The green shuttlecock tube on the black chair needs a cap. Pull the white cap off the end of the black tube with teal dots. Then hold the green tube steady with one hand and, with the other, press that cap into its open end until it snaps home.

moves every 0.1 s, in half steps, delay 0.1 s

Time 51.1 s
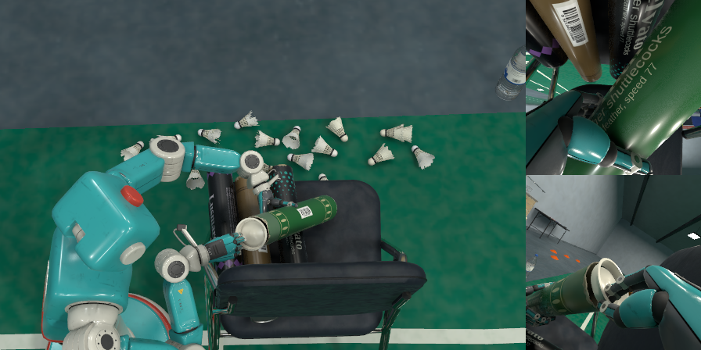C562 R493840391553570548577437506000t510526582i515534583m504534583r494528538l485527535e464859329 L521871415583486445532431565063t510509581i514431582m503434583r492434581l482429566e448846441

R504508504
hold
hold
hold
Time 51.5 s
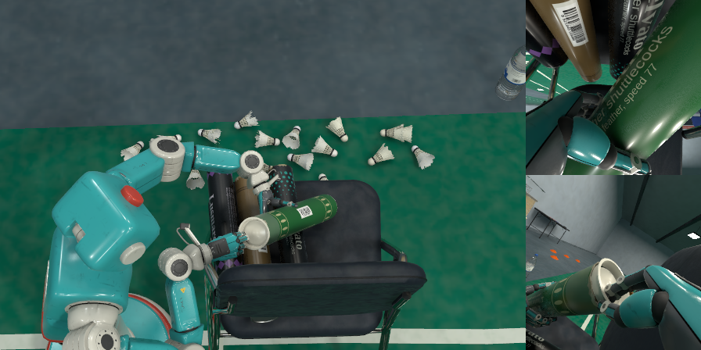C562 R494842391554570548577437506000t509526582i515534583m504534583r494528538l485527535e463859329 L521871415583486445532431565063t509509581i514430582m503434583r492434581l482429566e448846441

R498500499t500504499i500498499m500497499
Rt500499500i500499500m500499500
R500500500t500498500i500502500m500502500
R499500502t500496500i500504500m500504500
R499504502t500489500i500514500m500512499r500500501l500500501
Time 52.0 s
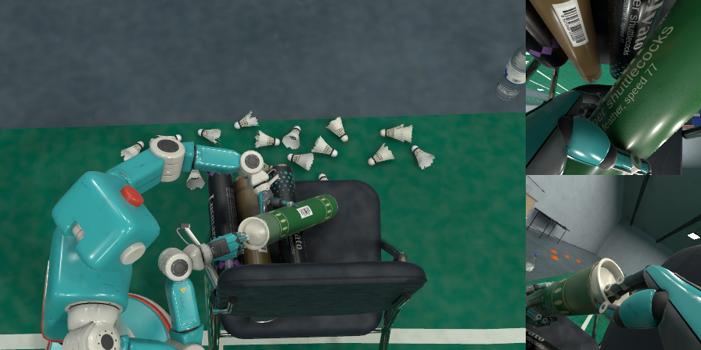C562 R494842392554570548577437506001t510524582i515534583m504536583r494528538l485527535e463859329 L521871415583486445532431565063t509509581i515430582m504434583r492434581l482429566e448846441

R499506502500498500500t500477500i500522500m500520500r500498502l500499502
R502506501501498503500t501475499i500517500r500498503
R504504500503496504500t501484499l501498502 Lt500474503i498511503
R505504498503496504500t500499500r500500503l501500503
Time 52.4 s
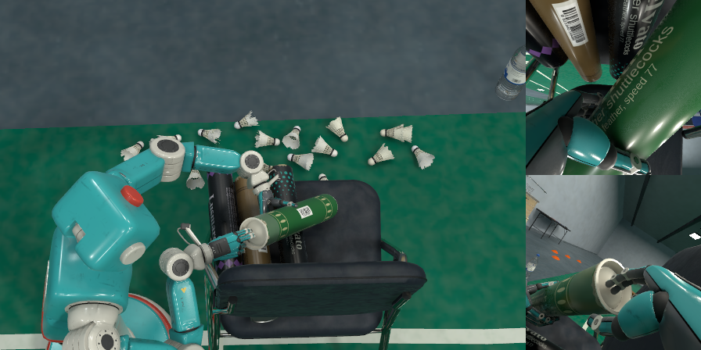C562 R494843392552570549578437507044t510501582i515555583m504555583r494526540l485526536e463859329 L521871415582486445532431565063t509509581i514431582m504434583r492434581l482429566e448846441

R507504499503496504500t500505501r500500503 L498498499
R504502500t500506501r500500501l500500501e504494491 L503506504
R504504502t500503500r500500501l500500501 L507512508
R504508504 L508514511
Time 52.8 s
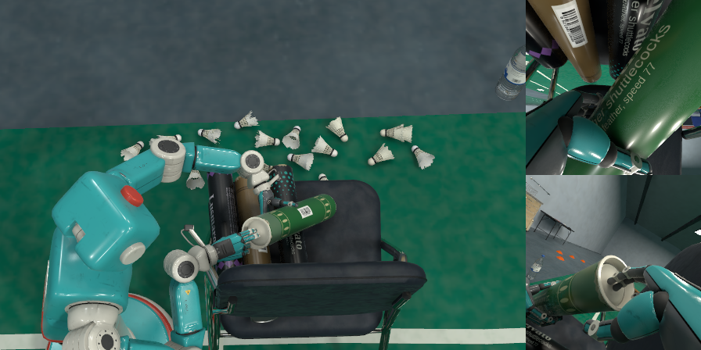C562 R496844393550570551579439508042t510505582i515556583m504557583r494526543l486526539e463859327 L522872416582486445532431565063t510509581i514431582m503434583r492434581l482429566e450846439

R505510507 L505512507
L501504503
hold
Li500509503m500510501
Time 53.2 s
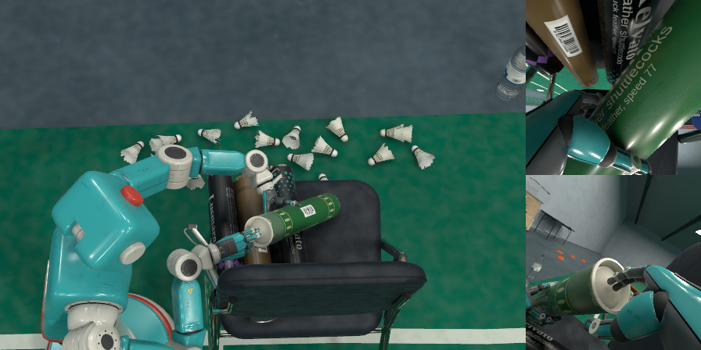C562 R497846394549571551579439508041t510505582i515556583m504557583r494526543l486526540e463859328 L524875418582486445532431565063t509509581i514431582m503434583r492434581l482429566e452846436

hold
R499500497 Lt501468502i500513503m500512501r500506501l500501500
R500504500 Lt502455497i499520503m500515499r500508501l500501501
R503510504 L497498496t502453496i499521503m500516499
R513516513 L501500498t502454495i499521502m500517499r500509501
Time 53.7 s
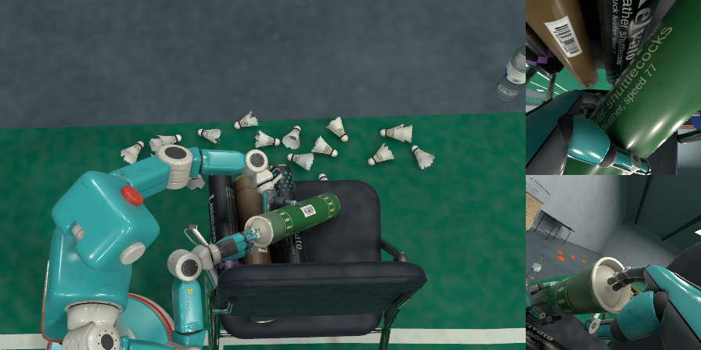C562 R497847394550570551579439508041t510505582i515556583m504557583r494526543l486526540e463859328 L524875418583486445532431565063t509507581i514432583m503434584r491434581l482430567e453846436

R524520523 L505502498r500510501l500503502
R520516519
R509510509i501503500m501502501
R496506498m501503501 Lt498453495i498518502m499515499r500508501l500502501
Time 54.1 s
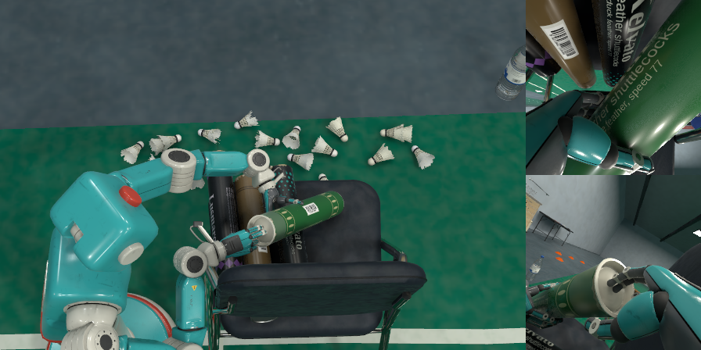C562 R500848397551569551578438507038t510505582i515553582m503553582r494526543l486526540e463859330 L525875419583486446531431565063t513508581i515434583m504435584r492435581l482433568e455846434

R489500490498498504500i502505501m501504501
R488498492i502505501m501504501
R494496495m501503501 Lm499517499r500510501l500499500
Ri500499500m501500500
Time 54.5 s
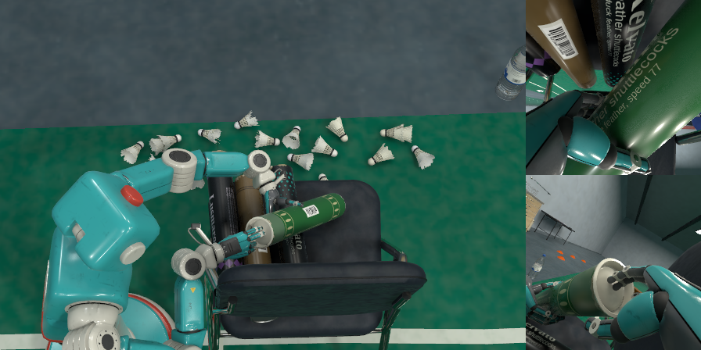C562 R499848395549570551579439508043t510505582i517558583m504558583r494526543l486526540e462860328 L525876418583486445532431565063t510507581i514433583m503434584r491433581l482433569e455846434

Ri499498500m500499500 Lt500454495m500517498r501510501l500502501
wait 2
Ll500503501
L493496496
hold
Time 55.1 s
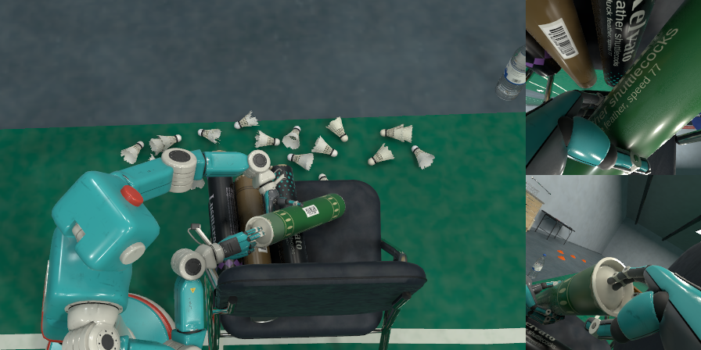C562 R499848395549571551579439508041t510505582i516556583m505557583r494526543l486526540e462860328 L525876418583486445532431565063t509508581i514433583m503434584r491434581l482434569e455846434

hold
Ll499503502
hold
Rm499500500 Lt499460498i500515502m500515499
R496500498 Lt498465500i500512502m500513499r501508501l500502501
R494498495 L493492496t498469501i500510502m500512500
R490494493 L488484496t497472502i500508502m500512500l500502501
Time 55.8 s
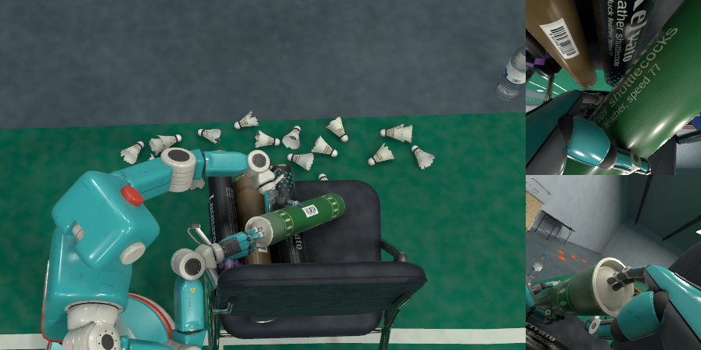C562 R498848395549571551579439508041t510505582i516556583m504557583r494526543l486526540e462860328 L525876418582486445532431565063t509508581i514433583m503434584r491433581l481434569e454846435

R486486488 L481472497502498501500t497474502i500508502m500511500
R481476484 L471460499505498503500t497475502i500507502r501507501
R477462479m501499500e513488496 L465458503508502502500t497476503
R476448477 L463462511514512498500t498477503i499507502m499510500
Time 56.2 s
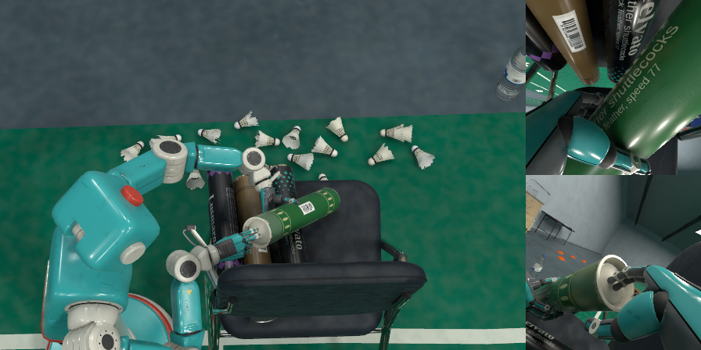C562 R495844393549570551579439508042t510505582i516558583m504557583r494526543l486526540e463859327 L521870418583489446532430563063t509508581i514431582m504434584r492433581l482434569e446843443

R478438478 L465470521518520496500t498477503i500506502
R477436479 L464474527521526493500
R479444483 L463478529524528492500t498478503
R485460486 L464478527524530492500r501506501
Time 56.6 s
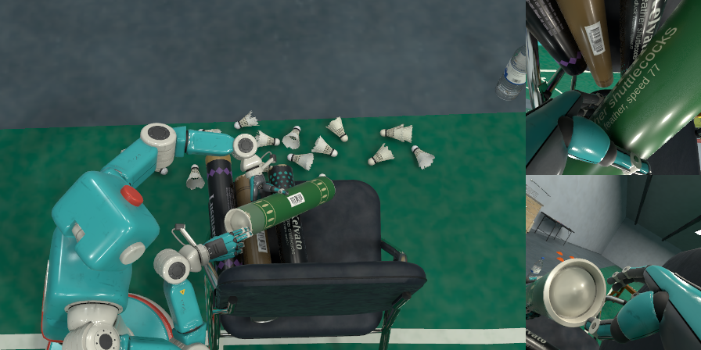C562 R491832388549571551579439508041t510505582i516556583m505556583r494526543l486526540e467854331 L513864423573495432538421548063t509509581i514431582m503434584r491433581l481434569e443838447

R491476491 L466478528524530492500
L467478526524530492500
L467478526522528491500
L468480524522528491500
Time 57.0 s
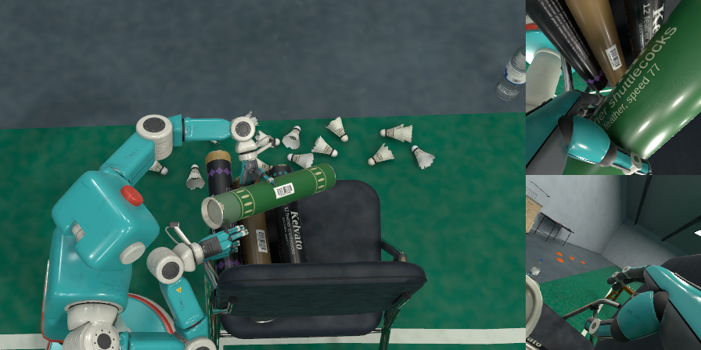C562 R489828387549571551579439508041t510505582i516556583m505556583r494526543l486526540e468853332 L506860429557504418541412524063t509509581i514431582m503434584r492433581l481434569e442834449

L469480522522528491500
L470480521522530491500
L469480522522530491500
L469480522524528492500
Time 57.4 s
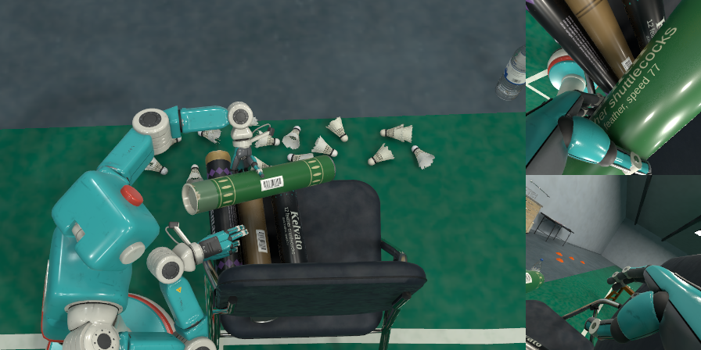C562 R489828387549571551579439508041t510505582i516556583m505556583r494526543l486526540e468853332 L499857434539516409538408500063t509509581i514431582m503434584r492433581l481434569e441830451

L470482519522528491500
L471482517522528491500
L472484515522528491500
L474484516523530489500t497479503
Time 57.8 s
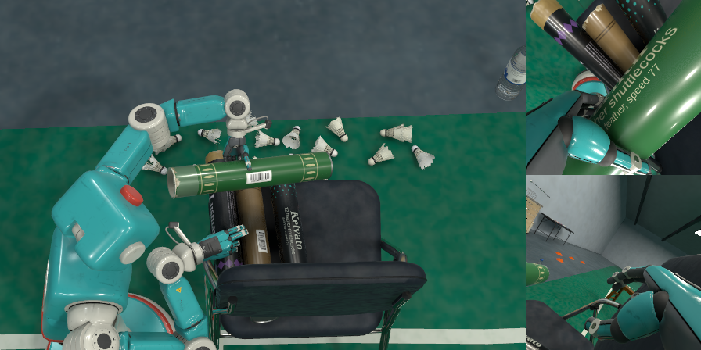C562 R489828387549571551579439508041t510505582i516556583m505556583r494526543l486526540e468853332 L493853438521530407530407477063t509509581i514431582m503434584r492433581l481434569e439827452

L474486516523530489500
L472486515523528489500
L473486513521528490500
L477488511521528490500
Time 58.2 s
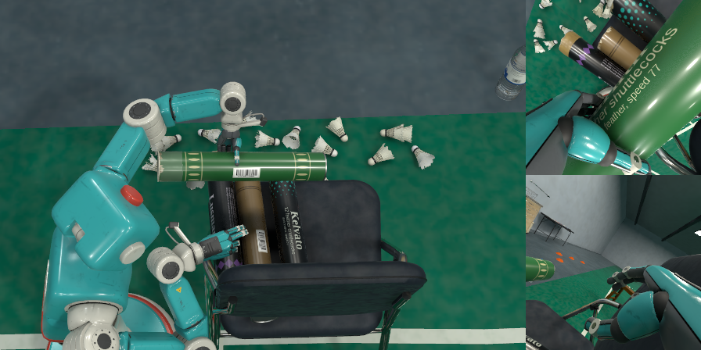C562 R489828387549571551579439508041t510505582i516556583m505556583r494526543l486526540e468853332 L487851442503545411516411456063t509509581i514431582m503434584r492433581l481434569e436824453

L479490510521528488500
L480492508522530487500
L481492506522530487500
L481494506521528488500
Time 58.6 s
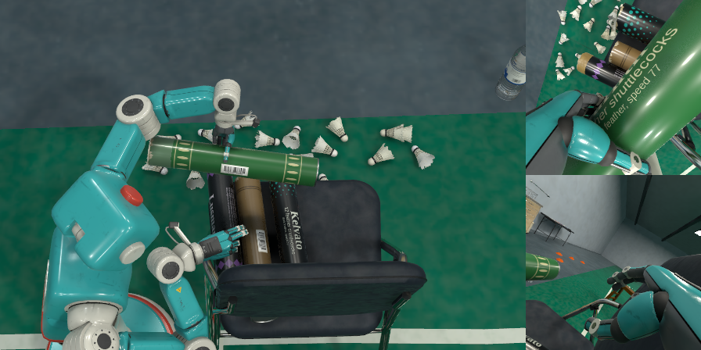C562 R489828387549571551579439508041t510505582i516556583m505556583r494526543l486526540e468853332 L482850445489559420498419441063t509509581i514431582m503434584r492433581l481434569e433823454

L481494506521528488500
L482496504522528487500
L486498502521528486500
L489502499519528485500
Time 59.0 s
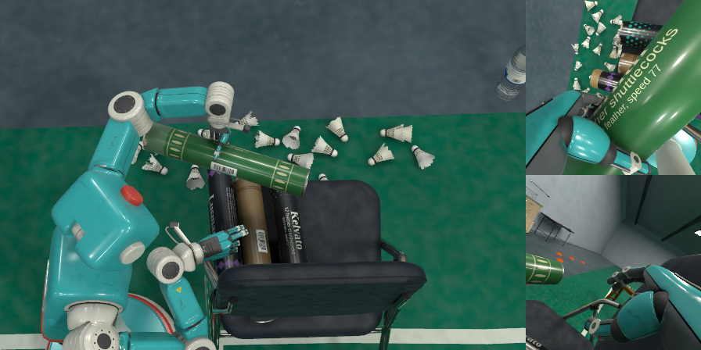C562 R489828387549571551579439508041t510505582i516556583m505556583r494526543l486526540e468853332 L479849447480572434477431431063t509509581i514431582m503434584r492433581l481434569e428821455

L490504497519528485500
L491506496521528486500
L491506496520528483500
L493506496520530483500t497479503m501509500l500503501
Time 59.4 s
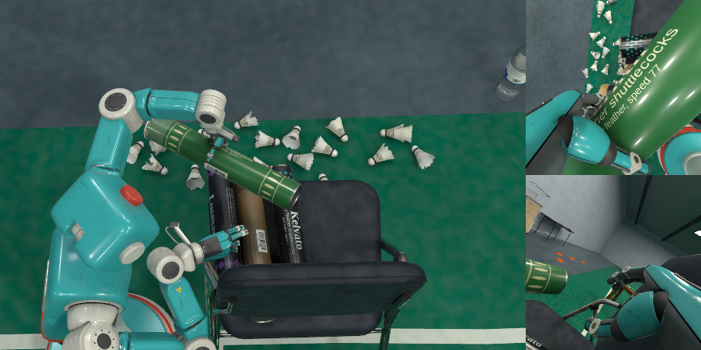C562 R489828387549571551579439508041t510505582i516556583m505556583r494526543l486526540e468853332 L477851447476583450456445429063t509509581i514431582m503434584r492433581l481434569e423819456

L495508493518530482500
L498514490518528482500
L501516489516528481500l500497499
L502518487514528480500
